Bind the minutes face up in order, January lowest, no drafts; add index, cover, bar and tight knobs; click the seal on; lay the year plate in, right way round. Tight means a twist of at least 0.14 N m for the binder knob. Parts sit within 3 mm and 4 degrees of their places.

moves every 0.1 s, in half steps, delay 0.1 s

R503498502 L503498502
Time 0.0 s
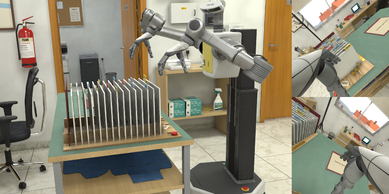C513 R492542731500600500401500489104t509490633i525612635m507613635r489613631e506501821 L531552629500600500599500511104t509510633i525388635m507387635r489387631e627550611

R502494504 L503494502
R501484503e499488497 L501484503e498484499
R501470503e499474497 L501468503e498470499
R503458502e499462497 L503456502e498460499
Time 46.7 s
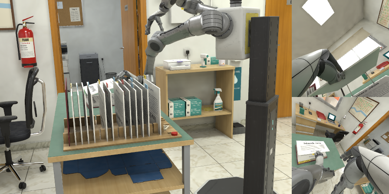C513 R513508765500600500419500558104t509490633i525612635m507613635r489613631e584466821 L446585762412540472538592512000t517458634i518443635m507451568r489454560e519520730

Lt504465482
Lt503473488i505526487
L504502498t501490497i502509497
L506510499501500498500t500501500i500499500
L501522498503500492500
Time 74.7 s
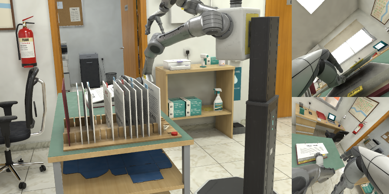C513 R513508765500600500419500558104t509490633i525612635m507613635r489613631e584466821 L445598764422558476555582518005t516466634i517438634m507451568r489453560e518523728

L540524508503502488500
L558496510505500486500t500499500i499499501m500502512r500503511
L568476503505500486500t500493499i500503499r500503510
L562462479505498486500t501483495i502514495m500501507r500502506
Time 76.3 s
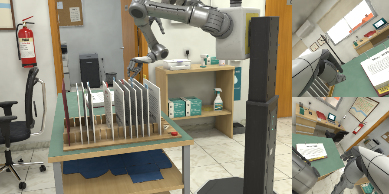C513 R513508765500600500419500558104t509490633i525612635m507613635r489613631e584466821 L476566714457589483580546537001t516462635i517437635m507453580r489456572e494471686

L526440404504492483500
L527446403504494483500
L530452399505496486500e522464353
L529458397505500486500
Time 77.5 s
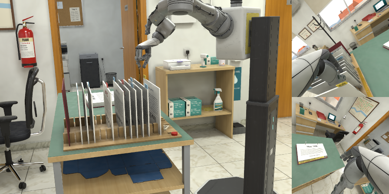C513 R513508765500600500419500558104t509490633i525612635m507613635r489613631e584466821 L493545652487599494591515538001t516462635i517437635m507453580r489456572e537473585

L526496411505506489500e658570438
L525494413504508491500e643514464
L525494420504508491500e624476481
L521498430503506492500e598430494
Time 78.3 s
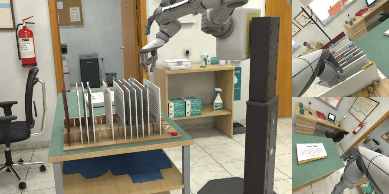C513 R513508765500600500419500558104t509490633i525612635m507613635r489613631e584467821 L502547621499600499596501528001t516462635i517437635m507453580r489456572e587468573

L512524467501508498500e486426534
L510518478e490466518
Le494490505
hold
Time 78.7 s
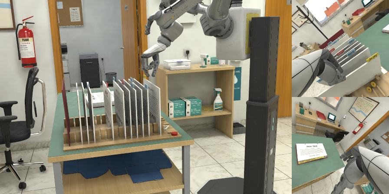C513 R513508765500600500419500558104t509490633i525612635m507613635r489613631e584467821 L503552615500600500597500523001t516462635i517437635m507453580r489456572e586450580

hold
hold
hold
hold
L500500500
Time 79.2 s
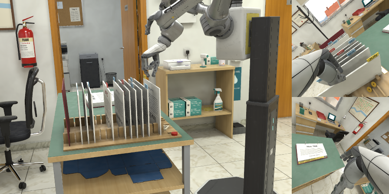C513 R513508765500600500419500558104t509490633i525612635m507613635r489613631e584467821 L503552615500600500597500524001t516462635i517437635m507453580r489456572e586450580

hold
hold
L504498501
hold
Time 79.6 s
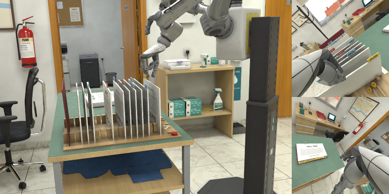C513 R513508765500600500419500558104t509490633i525612635m507613635r489613631e584467821 L503552615500600500597500524001t516462635i517437635m507453580r489456572e586450580

L504504501
L503522499
L502538501
L502542501
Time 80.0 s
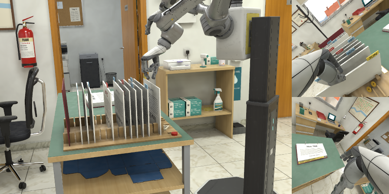C513 R513508765500600500419500558104t509490633i525612635m507613635r489613631e584467821 L503555615500600500597500524001t516462635i517437635m507453580r489456572e584451580

L502536501
L504522501499500502500
L504510501t501497500i500502500
L504502501t501494500i500504500
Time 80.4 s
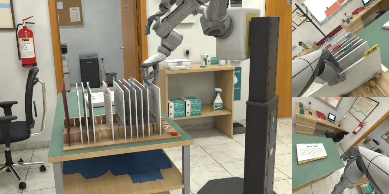C513 R513508765500600500419500558104t509490633i525612635m507613635r489613631e584467821 L503563615500600500597500524000t516462635i517437635m507453580r489456572e579455578

Lt501494500i500504500
Lt501494500i501505500
Lt501491497i502509497m500500499r500500499
Lt502478490i504522490m500500497r500500497
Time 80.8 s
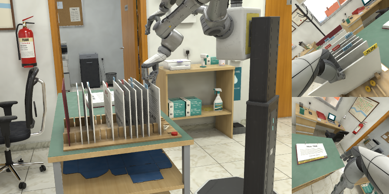C513 R513508765500600500419500558104t509490633i525612635m507613635r489613631e584467821 L503563615500600500597500524000t517457635i517440636m507453580r489456572e578455578

Lt504466482i506533481m500500496
Lt504465481i506533480r500500497
Lt504465482i505534481m500500497r500500497
Lt504465482m500500497r500500497
L504486501t504465482m500500497r500500497
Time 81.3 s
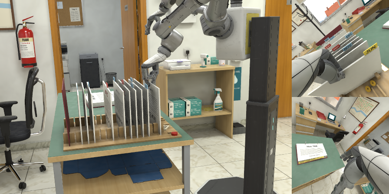C513 R513508765500600500419500558104t509490633i525612635m507613635r489613631e584467821 L503563615500600500597500524000t517456634i518442635m507453576r489456568e578455578

L504454501t505465482m500500497r500500497e527482506
L502424508t505465482m500500497r500499497e540470513
L496408531t505465482m500500497r500499497e529470515
L491416559t505465482m500500497r500499497
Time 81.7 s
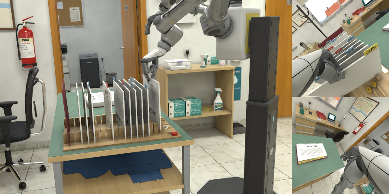C513 R513508765500600500419500558104t509490633i525612635m507613635r489613631e584466821 L503554616500600500597500524000t517456634i518442635m507453572r489456564e584451579

L483448590t505465482m500500497r500499498
L474478610t505465482m500499498
L470490620t505465482m500499498r500498499
L471490621t505465482
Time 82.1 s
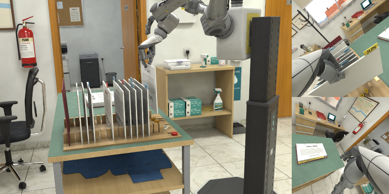C513 R513508765500600500419500558104t509490633i525612635m507613635r489613631e584467821 L499543633500600500597500524000t517456634i518442635m507452569r489455561e574451580

L477488620t505465482
L481486620t505465482
L478486621t505465482
L476488621t505465482
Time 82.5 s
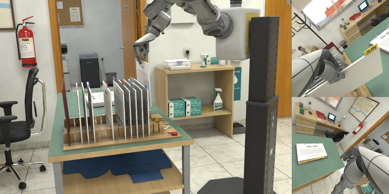C513 R513508765500600500419500558104t509490633i525612635m507613635r489613631e584466821 L493541659500600500597500524000t517456634i518442635m507452568r489453560e542461586

L472490619t505465482e368550594
L467490616499500504500t505465482e384542603
L459490610498500511500t505465482e400538611
L451494604496500517500t505465482e415538614
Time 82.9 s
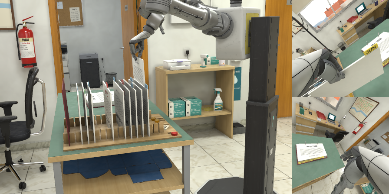C513 R513508765500600500419500558104t509490633i525612635m507613635r489613631e584466821 L485539685499600500597501524000t517456634i518442635m507452568r489453560e513472606

L438496598493500524500t505465482e429534611
L428500591494498530500t505465482e443534609
L423502588493498532500t505465482i507534480e454528607
L423502585492498533500t505465482
